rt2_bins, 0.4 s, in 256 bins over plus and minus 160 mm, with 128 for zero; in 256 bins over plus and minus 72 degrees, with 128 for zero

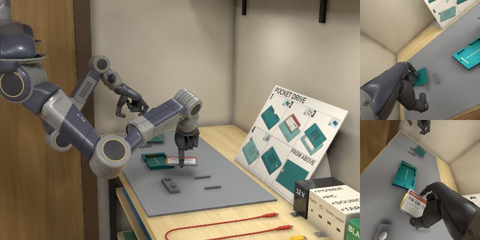R 551 -83 61, -1 0 -100, 29 96 -1, 44, tips 15 6 125, 15 86 126, 7 45 63, -10 42 56, -22 42 51. L 460 263 118, 0 0 -100, -100 0 0, 30, tips 16 -15 107, 16 -78 108, 6 -44 74, -10 -40 66, -22 -39 60. Base. Camera 110 -1536 575, 28 93 -25, 96 -29 0

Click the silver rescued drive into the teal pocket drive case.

0 120 150 128 128 127 100 177 128 128 128 128 128 128 128 128 128 128 128 128 128 128 128 128 128 128 128 128 128 175 128 128 128 128 128 128 128 128 128 128 128 128 128 128 128 128 128 128
